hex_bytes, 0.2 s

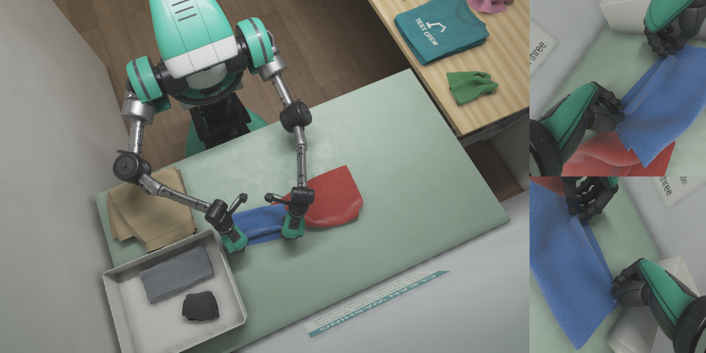R -127 1173 108, -19 98 -1, 67 12 -73, 0, tips 19 48 121, 21 61 127, 4 53 123, -12 52 122, -28 54 109. L 49 1174 154, -11 98 14, 13 -13 98, 0, tips 17 -44 123, 21 -60 126, 4 -58 125, -13 -53 122, -28 -55 109. Base. Camera 1206, -2 96 29, 100 2 0

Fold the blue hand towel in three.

7FE81C7FB8177F17F9E307E56E085980C8AE8277F985B81880084E7FF80384A8008087E67F7800800800E3A7E291985C80C7688277F77A381B8007C97FF80D7C8800800800800
